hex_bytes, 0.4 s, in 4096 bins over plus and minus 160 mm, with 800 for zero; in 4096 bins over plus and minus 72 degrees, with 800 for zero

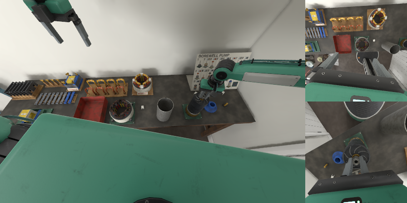R 311 523 341, 0 100 0, -97 0 23, 21. L -307 221 400, 0 100 0, 98 0 -18, 110. Base. Camera 746, 0 86 50, 100 0 0

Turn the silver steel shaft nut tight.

7FE7FF802801801D2CE5A8007F9802800800800000800800800
